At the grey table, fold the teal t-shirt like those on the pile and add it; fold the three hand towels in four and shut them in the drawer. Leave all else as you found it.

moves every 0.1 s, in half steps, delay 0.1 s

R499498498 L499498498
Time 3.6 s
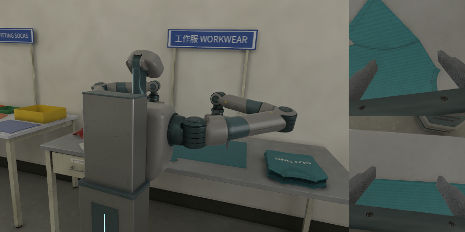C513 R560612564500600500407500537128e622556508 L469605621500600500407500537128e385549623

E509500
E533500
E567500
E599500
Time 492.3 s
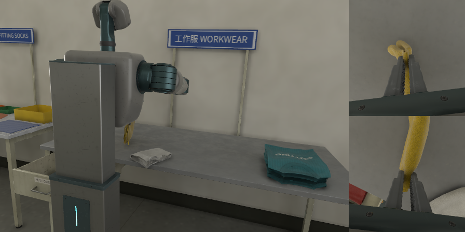C513 R429604632493600502599507510010e512532596 L428604675493600502599507509009e360512633

R564482441498462494495 L492482431500460494500
R566484443498462494495 L493484429500460494500
R567486444498460494495 L497484426498460494500e471486494
R566488447498460492500 L498488425498460494500
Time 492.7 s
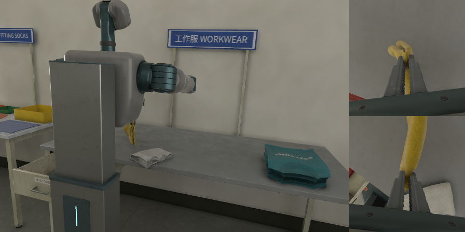C513 R438601624496600501596504529009e520530594 L427601665496600501596503529009e354510632

R561490453498460492500 L499490427499460496500
R554492457498462494500e543480485 L498492430501462496500
R547494461499462496500e545484482 L498494432501462498500
R545494463501462498500 L499496434501462498500
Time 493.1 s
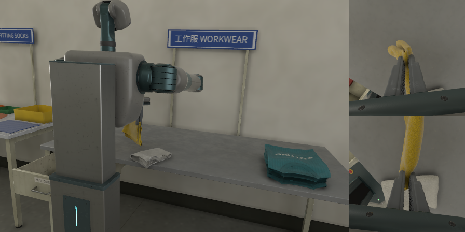C513 R449600615500600500585500552009e531526591 L426599651500600501585500552009e347507630

R544494466501462498500 L501496435502462499500
R542496466501462498500 L501496435502462499500
R541496469501464498500 L502496437502464499500
R537494470501466498500 L503496439500466500500e500494500
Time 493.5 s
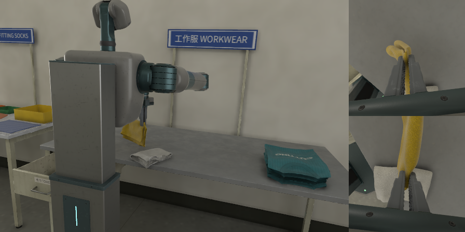C513 R456599610501600501572499570009e538524587 L427599641501600502572498569009e345506630

R536496473501468498500 L505496440500468500500e509492502
R534496473501468498500 L505496440502468499500
R532498476501468498500 L505496440502468499500
R530496476499470498500 L506498442502470499500
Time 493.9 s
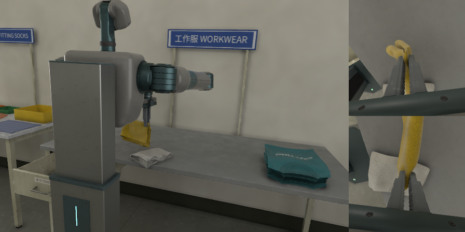C513 R462599605501600503557497582009e544523584 L427598631501600503558497582009e346505630

R527496479499472498500 L505498446500472500500
R526498482500474500500 L505498448500474500500
R525498484502476499500 L507498452500476500500
R523498485502478499500 L507498454502478499500
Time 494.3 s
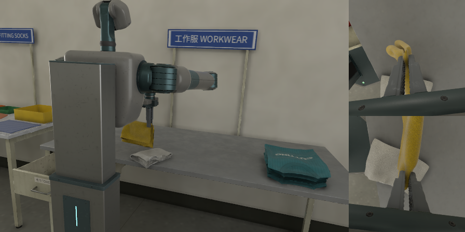C513 R467598602501600503544497590009e549523581 L428598622501600504544496590009e348505631

R519498488501480498500 L506498458502480499500
R517498489501482498500 L503498461502482499500
R514498490499484498500 L503498468500484500500
R512498490500486500500 L502498472500486500500
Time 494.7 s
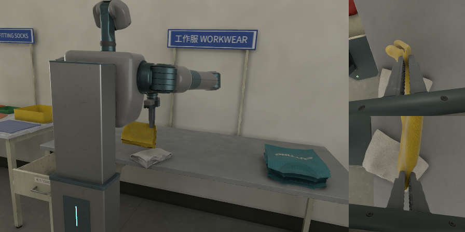C513 R470598601502600504533495594009e551522579 L429598615501600505534495594009e350505631

R508498493500490500500 L502498480
Le509496502
L499500496500498500500
R499498498
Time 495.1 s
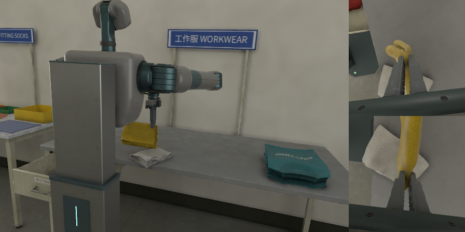C513 R471598600501600504529495596009e552522579 L430598612501600505529495595009e352505631

hold
hold
hold
B499502500
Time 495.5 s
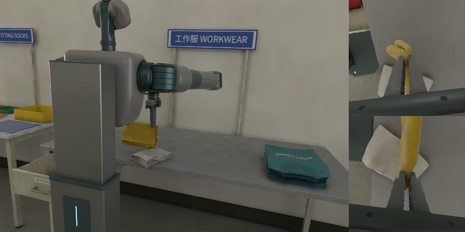C513 R471598600501600504529495596009e552522579 L430598612502600505529495596009e351505631

B497508500
L498496499 B494518500
B491528500
B488536500
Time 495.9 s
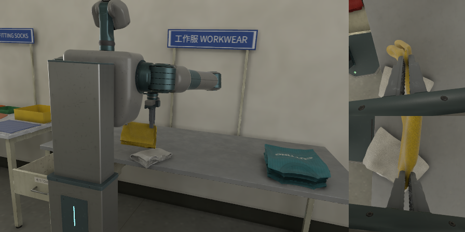C513 R467599600501600504529496596009e545522578 L426598612501600505529495596009e344505631

B486544500
B484551500
B482556500
B480559500
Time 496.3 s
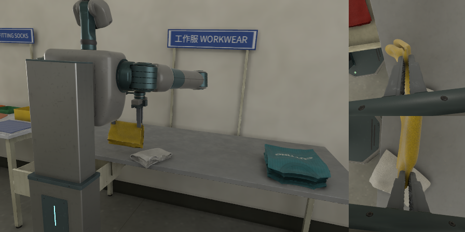C513 R445598599501600504529495596009e522522578 L403598611501600505529495596009e322505631

B479562500
B479565500
B479565500
B479563500
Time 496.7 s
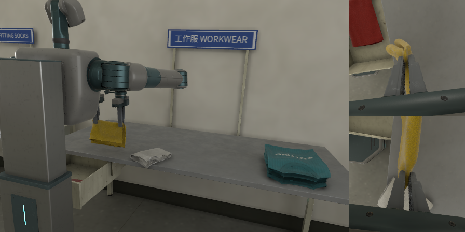C513 R416598598501600505529495596009e493522577 L375598610501600505529495595009e292505630

B480560500
B482556500
B483551500
B485545500
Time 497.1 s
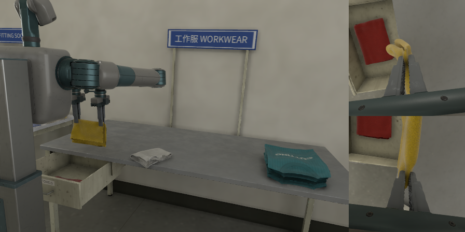C513 R388598598502600504529495596009e467522576 L347598610502600505529495595009e266505629

B488537500
B491528500
B494519500
B497510500
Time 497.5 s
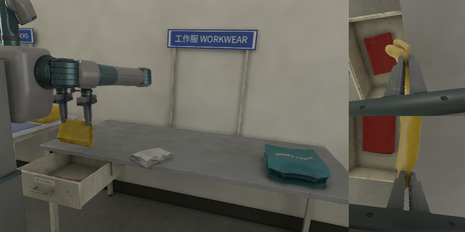C513 R373598597502600504529495596009e456522576 L332598609502600505529495595009e255505629

hold
hold
hold
hold
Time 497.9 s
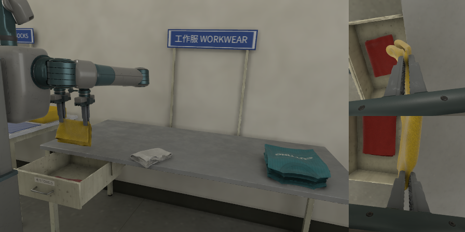C513 R372598597501600504529496596009e453522575 L331598609501600505529495595009e252505629

hold
hold
hold
hold
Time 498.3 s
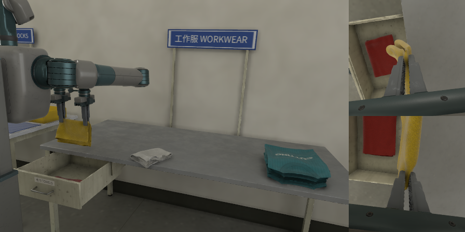C513 R371598597501600504529495596009e453522576 L330598609502600505529495595009e252505628

R501498498 L501498498500500500500
R501500496 L499500496
R498506488 L499506490502500499500
R496514480502498499500 L497514482
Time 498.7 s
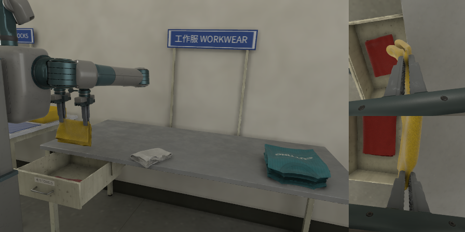C513 R372598597501600504529495596009e453522576 L330598609502600505530495595009e252505629

R496524472504498499500 L496524472504498499500
R497532468506498498500 L494532466506498498500
R495542464508500498500 L493542464508498498500
R495548464509500495500 L493550464508498498500
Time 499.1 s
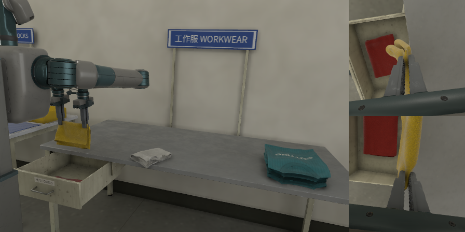C513 R371603593502600507528493596009e453526575 L330603605503600507529492595009e254510629

R495556468513498494500 L495558468511498497500
R494564473517498493500 L494564473517498495500
R495570476521498494500 L493570477521498494500
R494574481523500493500 L494574481523500493500
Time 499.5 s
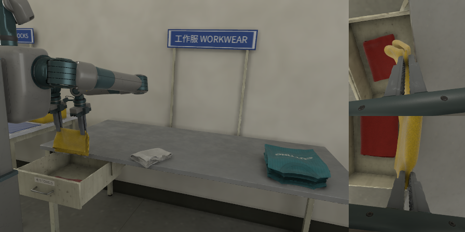C513 R370613588505599514528485595009e450536576 L329613600505599514529485595009e257520630

R495578485523500493500e478568496 L495578485523500493500e529586498
R499578490523500493500e477570494 L497578489525500493500e527586492
R500578494523498493500e477566492 L498578494525500493500
R501574498525498493500 L499574498525500493500
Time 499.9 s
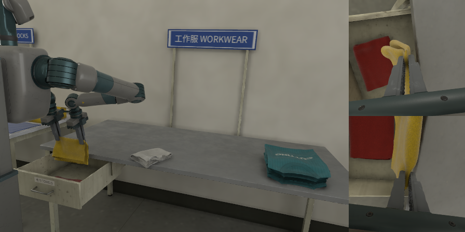C513 R369627586508596526527472592009e446548575 L328627598508596527528472592009e262535629

R500570500523500493500 L500570500523500493500
R500564500521500494500 L500566500521500494500
R501558502519500494500 L501560502520500496500
R502552501517500495500 L499552502518500497500e499570477
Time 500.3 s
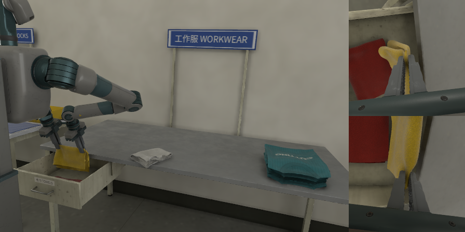C513 R369639586512592538526460588009e442558573 L328639598512592538526460588009e264548626

R502544501515500495500 L501542502515500495500e491564476
R502532501511500497500 L498532501513500496500e484558475
R500518500508500498500 L498518501
R499508498 L498508501
